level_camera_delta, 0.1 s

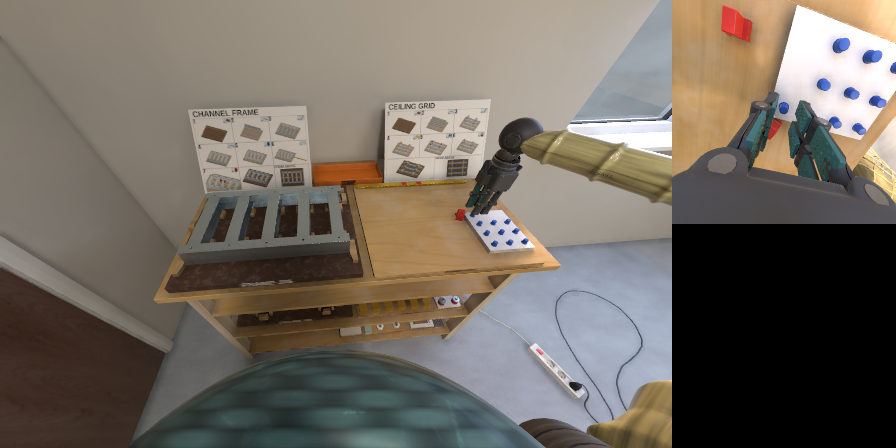R 462 481 549, 0 100 0, 9 0 -100, 25. Base. Head 0 46. Camera 553, 0 72 70, 100 0 0

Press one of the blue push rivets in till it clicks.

R499500500 B500500500
